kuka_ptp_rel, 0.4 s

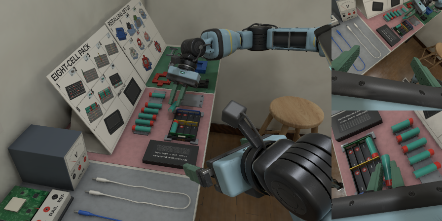R joints 104 39 -71 86 -83 59 -39, 628 -114 60, 21 64 -74, 97 -24 6, 17. L joints 57 73 12 116 -67 80 -15, 460 350 272, 45 -67 -59, -79 -61 9, 110. Torso joints 320. Base. Camera 468 725 634, 18 -79 -58, -98 -21 -2

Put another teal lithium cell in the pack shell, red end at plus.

R: PTP_REL {A1 -0.95, A2 -2.93, A3 1.03, A4 -4.18, A5 5.41, A6 5.82, A7 -13.87}
R: GRIP(0.0)
